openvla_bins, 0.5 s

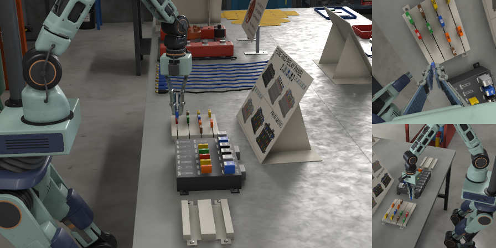R -28 -51 1962, 2 93 35, 99 4 -16, 8. Base. Camera 1558, -3 -93 -36

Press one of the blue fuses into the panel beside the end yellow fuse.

146 124 90 129 199 155 0 128 128 128
